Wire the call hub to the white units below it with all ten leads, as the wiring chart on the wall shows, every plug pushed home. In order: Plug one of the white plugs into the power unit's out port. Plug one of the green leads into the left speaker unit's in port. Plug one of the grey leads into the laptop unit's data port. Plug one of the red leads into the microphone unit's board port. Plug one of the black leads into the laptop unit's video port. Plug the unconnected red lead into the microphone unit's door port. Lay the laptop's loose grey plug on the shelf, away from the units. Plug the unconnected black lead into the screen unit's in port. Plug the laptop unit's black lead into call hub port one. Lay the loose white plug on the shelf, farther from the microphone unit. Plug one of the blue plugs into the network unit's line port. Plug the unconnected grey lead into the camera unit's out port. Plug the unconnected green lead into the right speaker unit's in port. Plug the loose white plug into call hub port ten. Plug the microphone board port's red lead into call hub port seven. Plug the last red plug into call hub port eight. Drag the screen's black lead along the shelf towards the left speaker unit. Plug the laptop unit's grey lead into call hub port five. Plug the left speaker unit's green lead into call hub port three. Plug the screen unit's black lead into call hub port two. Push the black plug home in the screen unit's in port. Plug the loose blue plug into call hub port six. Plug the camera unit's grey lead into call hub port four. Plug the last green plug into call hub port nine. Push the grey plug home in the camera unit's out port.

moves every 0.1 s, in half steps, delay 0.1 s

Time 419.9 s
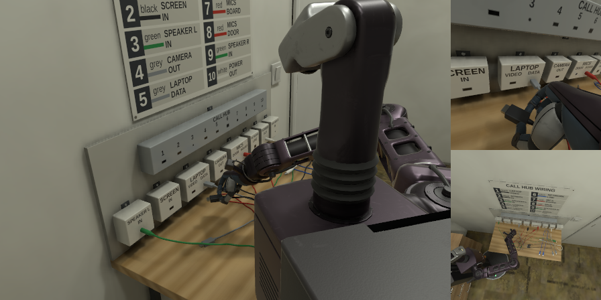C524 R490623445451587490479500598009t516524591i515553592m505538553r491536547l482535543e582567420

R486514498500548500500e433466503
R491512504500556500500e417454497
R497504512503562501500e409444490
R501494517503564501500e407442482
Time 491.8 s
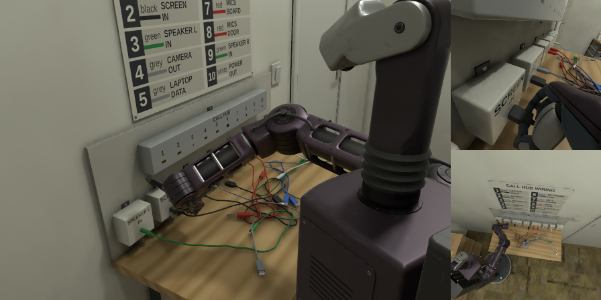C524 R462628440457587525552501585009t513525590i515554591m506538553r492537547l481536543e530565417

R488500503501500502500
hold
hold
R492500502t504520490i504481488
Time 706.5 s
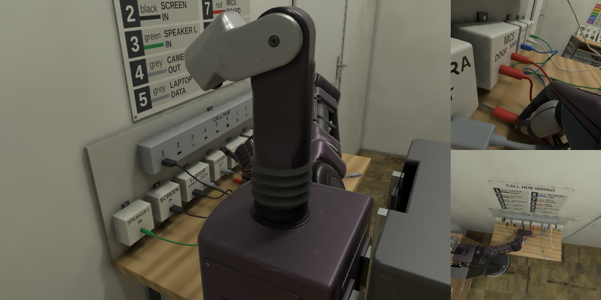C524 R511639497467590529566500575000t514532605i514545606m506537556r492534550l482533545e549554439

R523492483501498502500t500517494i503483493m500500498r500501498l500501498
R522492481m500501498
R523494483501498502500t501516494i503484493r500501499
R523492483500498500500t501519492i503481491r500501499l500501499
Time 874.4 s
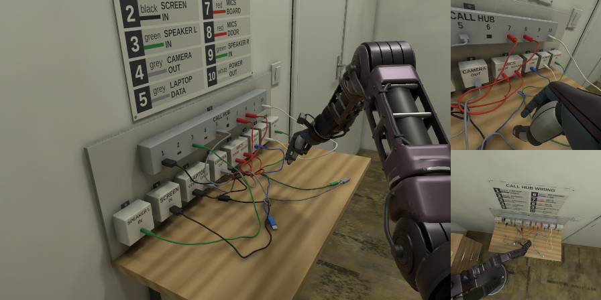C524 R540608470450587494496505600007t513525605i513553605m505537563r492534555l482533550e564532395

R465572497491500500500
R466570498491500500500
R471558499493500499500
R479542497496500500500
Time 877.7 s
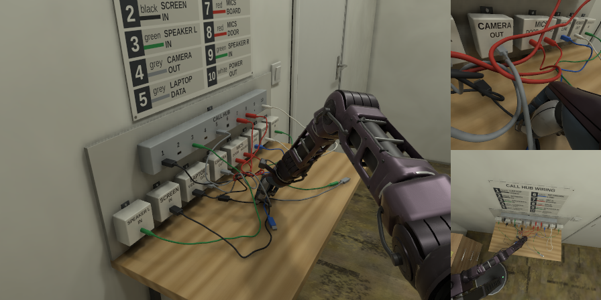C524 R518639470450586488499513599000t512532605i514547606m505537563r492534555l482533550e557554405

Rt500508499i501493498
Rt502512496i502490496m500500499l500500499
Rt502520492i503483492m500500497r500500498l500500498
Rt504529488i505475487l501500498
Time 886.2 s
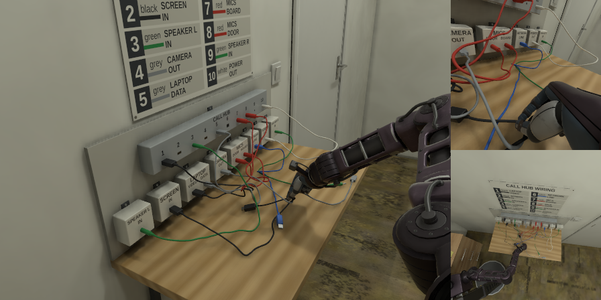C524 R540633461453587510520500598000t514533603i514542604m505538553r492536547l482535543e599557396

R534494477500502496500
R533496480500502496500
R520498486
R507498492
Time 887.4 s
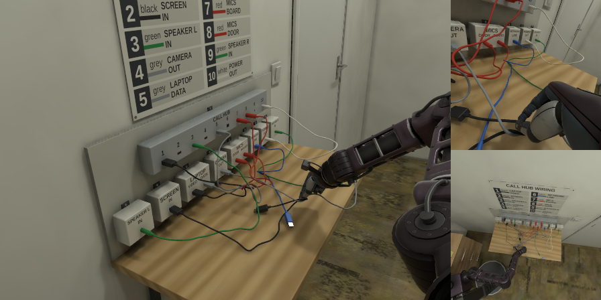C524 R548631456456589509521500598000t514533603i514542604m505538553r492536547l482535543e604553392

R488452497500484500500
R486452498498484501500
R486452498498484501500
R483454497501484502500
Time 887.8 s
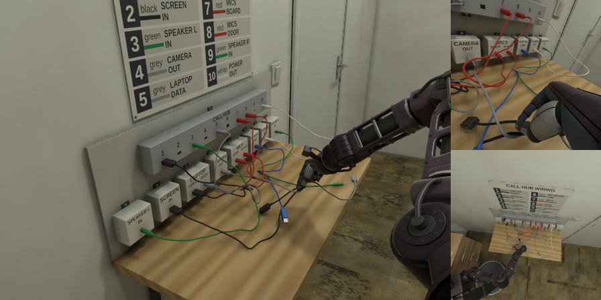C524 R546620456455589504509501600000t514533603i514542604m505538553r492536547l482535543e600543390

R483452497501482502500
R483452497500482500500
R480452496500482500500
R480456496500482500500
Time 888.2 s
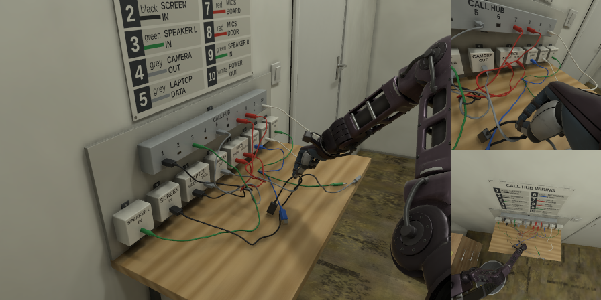C524 R543611456455589498497500600000t514533603i514542604m505538553r492536547l482535543e591531388

R483460497500484500500
R489474496500490500500
hold
hold
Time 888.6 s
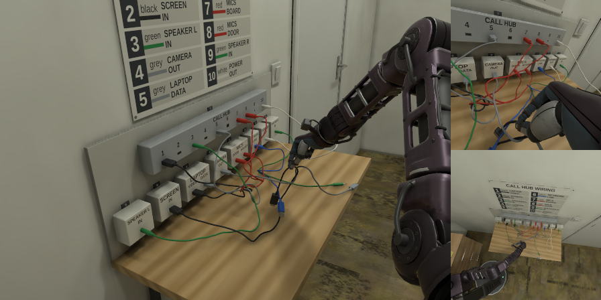C524 R540604455455589494488500599000t514533603i514542604m505538553r492536547l482535543e580523386

hold
hold
hold
hold
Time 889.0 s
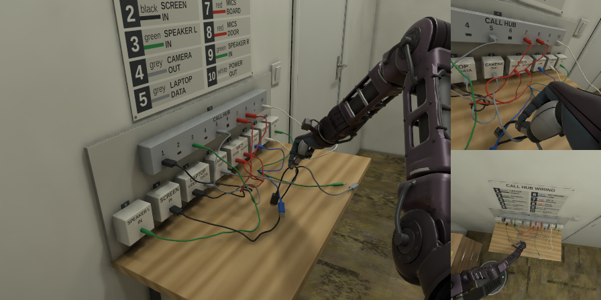C524 R540604455455589494488500599000t514533603i514542604m505538553r492536547l482535543e580523386

R499500498
hold
hold
hold
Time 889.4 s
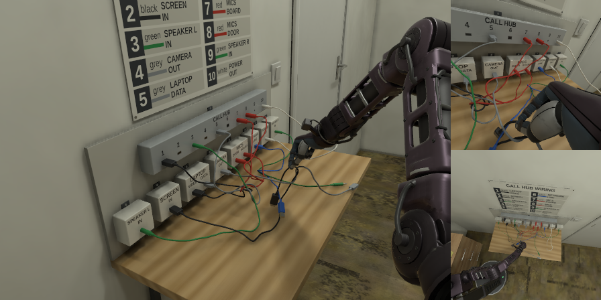C524 R540604455455589494488500599000t514533603i514542604m505538553r492536547l482535543e581523386

R490488494505506497500
R484476490511514495500
R482466486514518493500
R484466485514518491500
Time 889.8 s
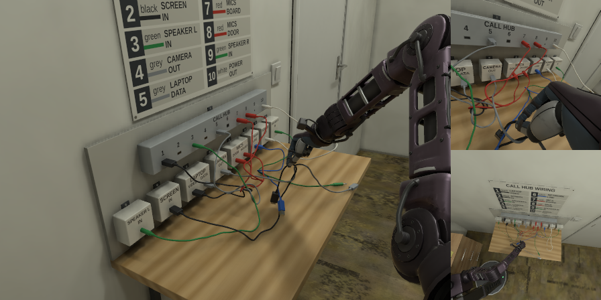C524 R538601455457590501494496600000t514533603i514542604m505538553r492536547l482535543e583523384

R483466488514518491500e533504491
R481468489512518492500t501513495i502488494
R481468487513518494500t501511496i502489495
R481468487514518493500
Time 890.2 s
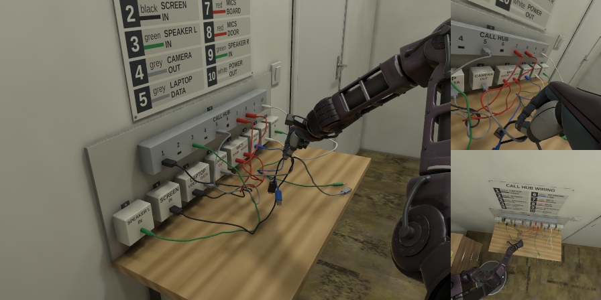C524 R536595453463592514506487599000t514533603i516542604m505538553r492536547l482535543e590523382

R481466487514518493500t500512495e497500499
R481470489513516494500e497504504
R488482493507510497500e501506506
R494492496e500504504
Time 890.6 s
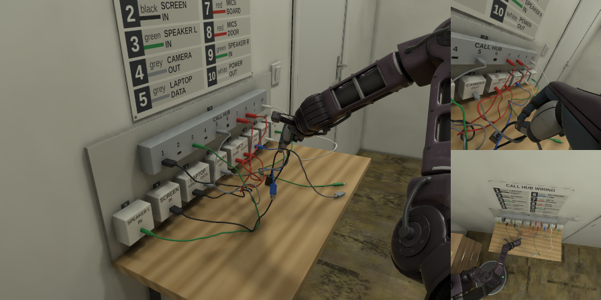C524 R532589451469591527517478596000t514533603i516542604m505538553r492536547l482535543e590522381

Rt501516494i502486493e499502503
Rt501519492i502483491
Rt503522489i504479488
Rt504525487i505476486
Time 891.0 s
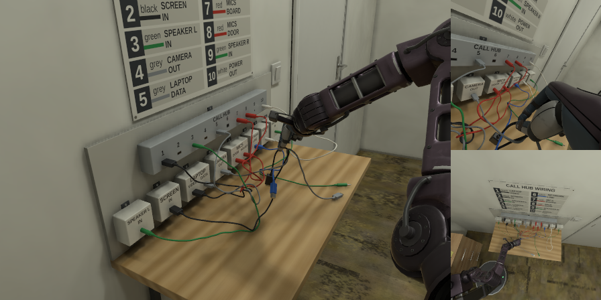C524 R532588451470591527518477596000t513534603i514542604m505538553r492536547l482535543e590523381

Rt504528484i506473483
Rt504530483i506472481
hold
Rt508517489i503487490
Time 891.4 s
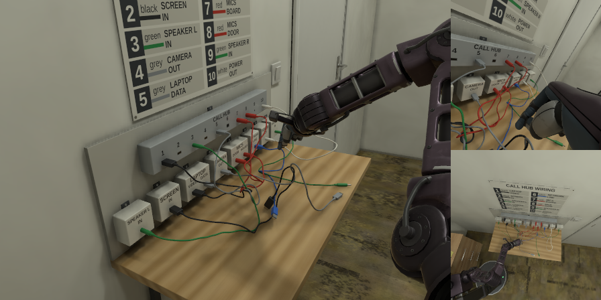C524 R532588451470591527518477596000t509547597i517526596m505538553r492536547l482535543e590523381

Rt507513493i502492495
Rt507511494
Rt504484509i497517509m500498510r500498508l501497507
hold
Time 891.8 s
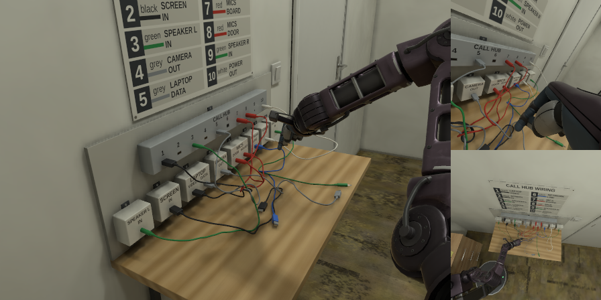C524 R532588451470591527518477596000t510550596i517525596m505539553r492536547l482535543e590523381

Ri497514507
Rt504494504i499510505
Rt504494504
Rt505494503i500507503
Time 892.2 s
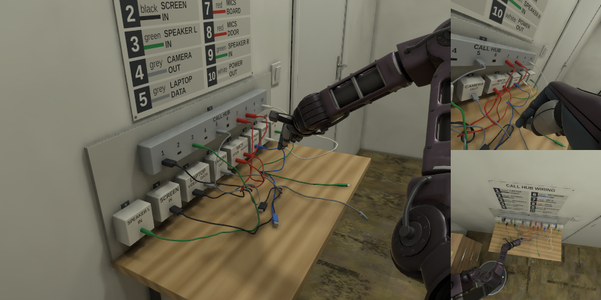C524 R532588451470591527518477596000t507542602i516534602m505537562r492534555l482532550e590523381

Rt505495502i500507502
hold
Rt504496502
hold
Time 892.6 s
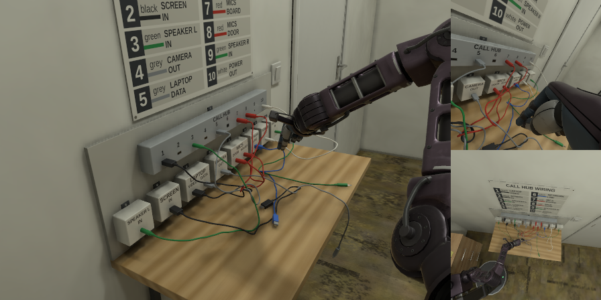C524 R532588451470591527518477596000t507540603i516536603m505537563r492534555l482532550e590523381

hold
Ri500506502
hold
hold
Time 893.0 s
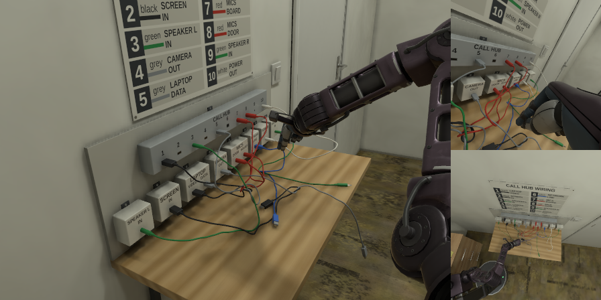C524 R532588451470591527518477596000t507540603i516537603m505537563r492534555l482532550e590523381

Rt504497501
hold
hold
hold
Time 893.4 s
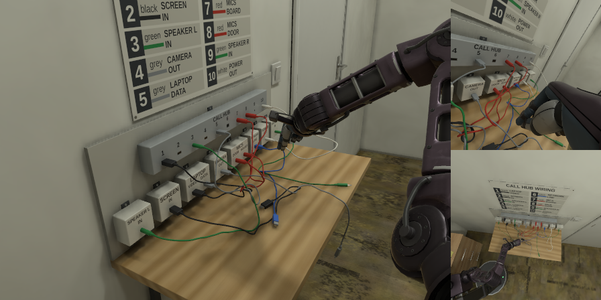C524 R532588451470591527518477596000t507540603i516537603m505537563r492534555l482532550e590523381

hold
Rt503497501i500506502
Ri501506502
hold
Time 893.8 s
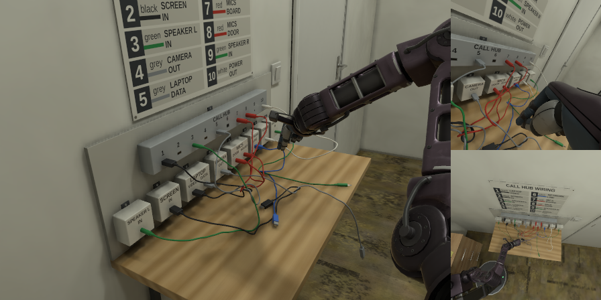C524 R532588451470591527518477596000t507540603i516537604m505537563r492534555l482532550e590523381

hold
hold
hold
hold
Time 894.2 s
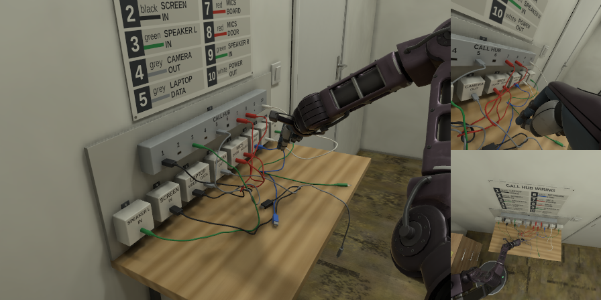C524 R532588451470591527518477596000t507539603i517537604m505537563r492534555l482532550e590523381

hold
hold
hold
hold
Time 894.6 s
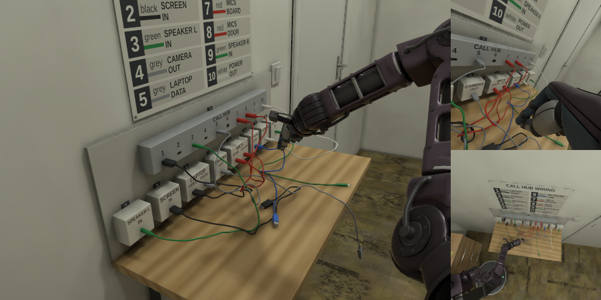C524 R532588451470591527518477596000t507539603i517537604m505537563r492534555l482532550e590523381

hold
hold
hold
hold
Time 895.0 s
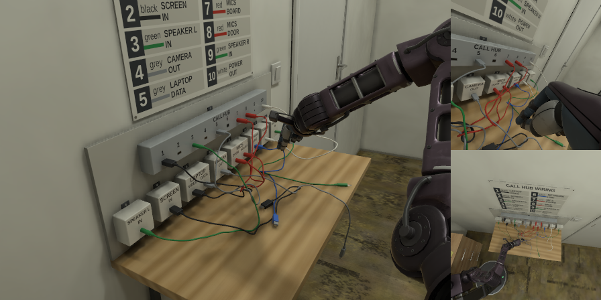C524 R532588451470591527518477596000t507539603i517538604m505537563r492534555l482532550e590523381

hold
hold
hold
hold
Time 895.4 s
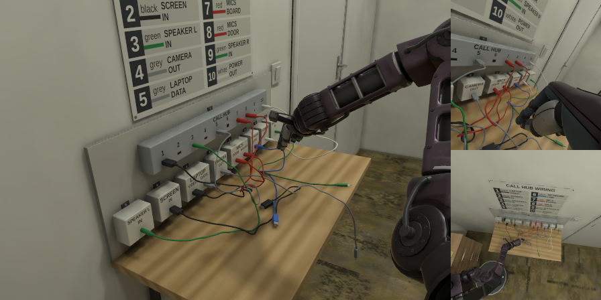C524 R532588451470591527518477596000t507539603i517538604m505537563r492534555l482532550e590523381

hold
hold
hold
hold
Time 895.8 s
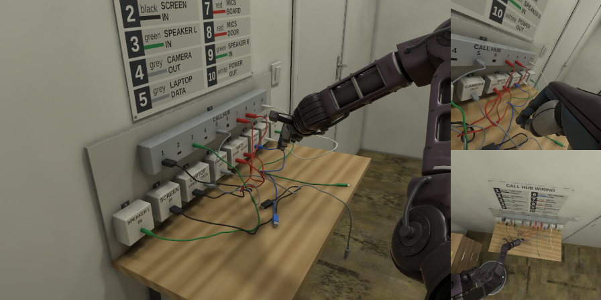C524 R532588451470591527518477596000t507539603i517538604m505537563r492534555l482532550e590523381

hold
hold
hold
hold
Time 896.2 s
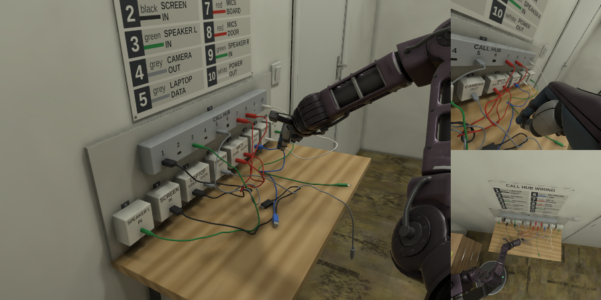C524 R532588451470591527518477596000t507539603i517538604m505537563r492534555l482532550e590523381

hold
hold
Rt502497501
hold
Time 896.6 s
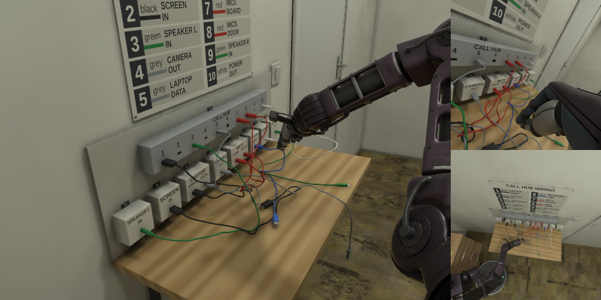C524 R532588451470591527518477596000t507539603i517539604m505537563r492534555l482532550e590523381

hold
Rt502498501
hold
hold
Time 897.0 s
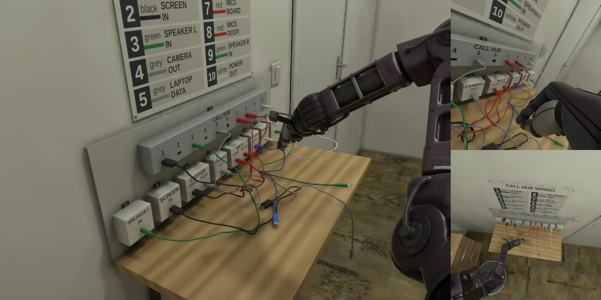C524 R532588451470591527518477596000t507539603i517539604m505537563r492534555l482532550e590523381

hold
hold
hold
hold
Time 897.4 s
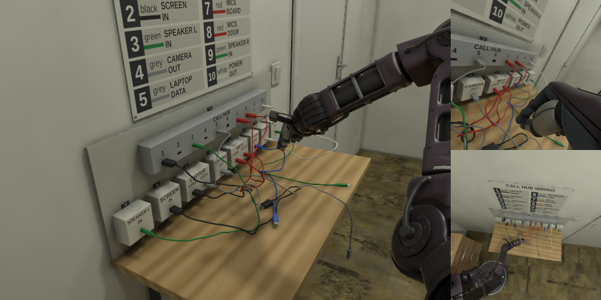C524 R532588451470591527518477596000t507539603i517539604m505537563r492534555l482532550e590523381

hold
hold
hold
hold
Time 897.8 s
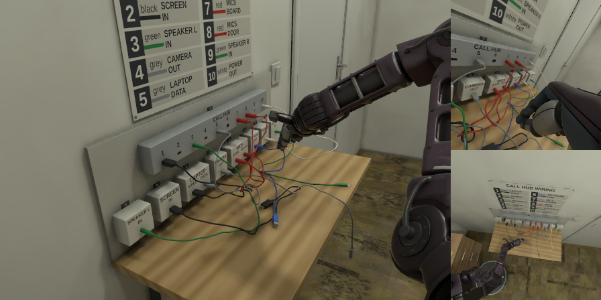C524 R532588451470591527518477596000t507539603i517539604m505537563r492534555l482532550e590523381

hold
Ri500503501
hold
hold
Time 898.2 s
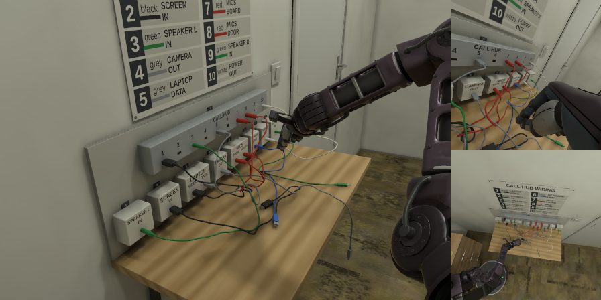C524 R532588451470591527518477596000t507539603i517539604m505537563r492534555l482532550e590523381

hold
hold
hold
hold
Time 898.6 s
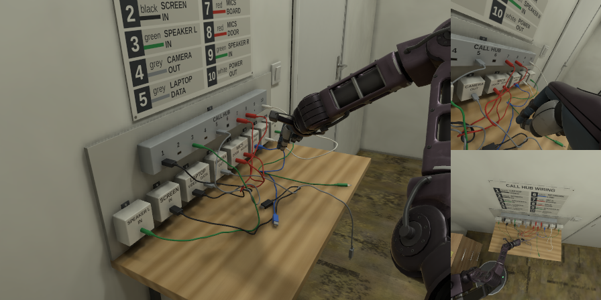C524 R532588451470591527518477596000t507539603i517539604m505537563r492534555l482532550e590523381

hold
hold
hold
hold
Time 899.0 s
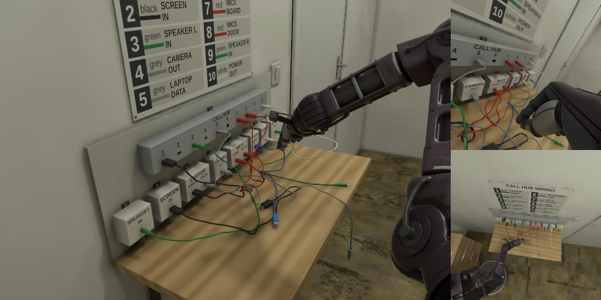C524 R532588451470591527518477596000t507539603i517539604m505537563r492534555l482532550e590523381

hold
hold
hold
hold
